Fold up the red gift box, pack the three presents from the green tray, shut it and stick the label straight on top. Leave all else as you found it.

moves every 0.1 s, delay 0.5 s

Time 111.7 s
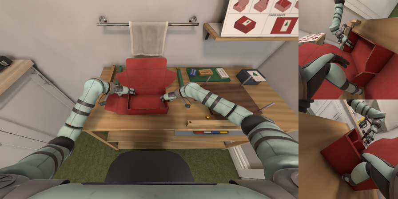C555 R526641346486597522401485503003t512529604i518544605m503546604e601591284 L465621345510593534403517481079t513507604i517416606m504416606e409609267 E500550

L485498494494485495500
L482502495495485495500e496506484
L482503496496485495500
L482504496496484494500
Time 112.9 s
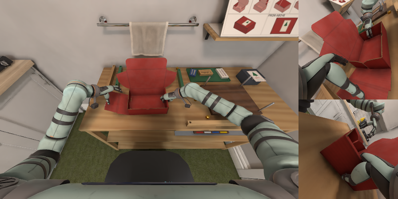C555 R526641346486597522401485503003t511529604i518544605m503546604e601591284 L448618337515598511440518422081t513510603i518411604m504411606e401610255 E500550

L479507496496487496500
L476512496497490497500
L473519497498494498500e502504485
L479528498499497499500
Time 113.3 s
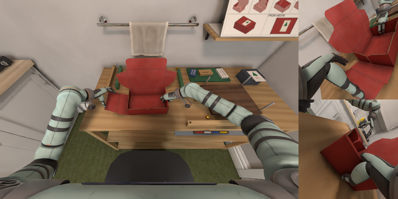C555 R526641346486597522401485503003t511529603i517544605m503546604e601591284 L439620335523597509465517408081t513510603i518411604m504411606e401613246 E500550

L490532499500499500500
L503518499501501501500
L514499500502502502500
L518484501504502502500
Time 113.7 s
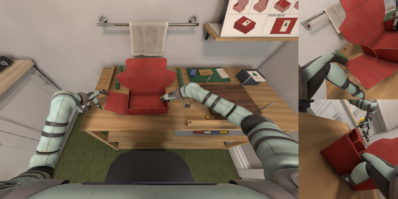C555 R526641347486597522401485503003t511529603i517544605m503546604e601591284 L430624333527596509482514403081t513510603i518411604m504411606e400613241 E500550

L519474501505503502500
L524470501505504503500e504501511
L529470501506504503500
L535473502507504503500
